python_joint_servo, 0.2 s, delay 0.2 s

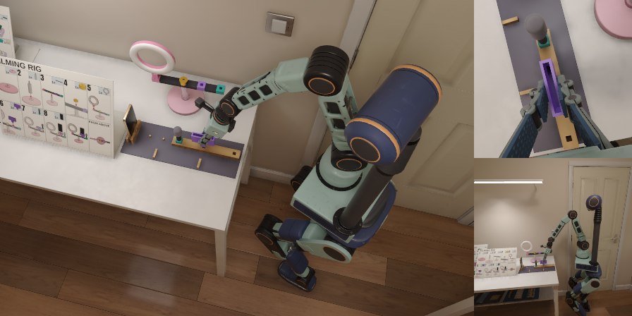R joints -28 16 -12 129 20 14 157, 465 149 85, 33 14 -93, 38 -92 0, 16. Torso joints 284. Base. Camera -65 740 1511, 25 -37 -89, -81 -59 2
arm.servo_j([-0.496, 0.286, -0.201, 2.260, 0.350, 0.246, 2.735])
arm.gripper.move(0.016)
torso.move(0.284)
base.move(0.000, 0.000, 0.000)

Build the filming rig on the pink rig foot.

arm.servo_j([-0.429, 0.220, -0.263, 2.149, 0.320, 0.436, 2.652])
arm.gripper.move(0.006)
